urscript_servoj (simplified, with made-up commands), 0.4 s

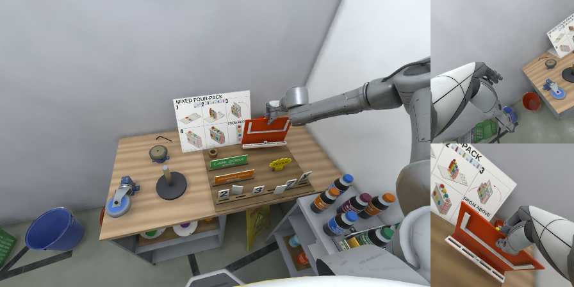R joints 76 67 -115 87 41 -20 82, 732 -419 1023, 0 0 -100, 100 0 0, 0, tips 17 41 134, 24 56 136, 7 55 135, -11 53 132. L joints -4 83 51 126 92 -100 30, 419 529 1415, 0 0 -100, -100 0 0, 104, tips 9 10 133, 25 -112 135, 7 -113 135, -11 -113 131. Torso joints 911. Base. Head -12 48. Camera 133 -16 1608, 65 -14 -75, -21 -98 0
right: servoj([1.3352, 1.1644, -2.0104, 1.5154, 0.7204, -0.3544, 1.4228])
right: rq_move(255)
right: set_thumb([0.017, 0.041, 0.134])
right: set_index([0.024, 0.056, 0.136])
right: set_middle([0.007, 0.055, 0.135])
right: set_ring([-0.011, 0.053, 0.132])
left: servoj([-0.0732, 1.4433, 0.8816, 2.1964, 1.5988, -1.7499, 0.5209])
left: rq_move(0)
left: set_thumb([0.009, 0.010, 0.133])
left: set_index([0.025, -0.112, 0.135])
left: set_middle([0.007, -0.113, 0.135])
left: set_ring([-0.011, -0.113, 0.131])
set_torso([0.911])
set_base([0.000, 0.000, 0.0000])
set_head([-0.2095, 0.8393])

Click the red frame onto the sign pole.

right: servoj([1.4301, 1.1924, -2.0794, 1.5646, 0.7763, -0.3567, 1.4062])
right: set_thumb([0.022, 0.083, 0.110])
right: set_index([0.019, 0.030, 0.122])
right: set_middle([0.006, 0.043, 0.128])
right: set_ring([-0.011, 0.047, 0.128])
left: servoj([-0.0736, 1.4419, 0.8843, 2.1972, 1.5994, -1.7518, 0.5207])
set_base([0.000, 0.000, 0.0001])
